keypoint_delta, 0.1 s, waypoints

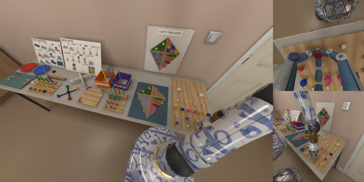R 497 732 197, 0 100 1, -56 0 83, 20, tips 0 -19 147, 15 9 146, -15 10 147. Base. Camera 1519, 0 80 60, 100 0 0

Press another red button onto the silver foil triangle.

R501493500490500511507500487t500505498i495497497m508495496 B500501500
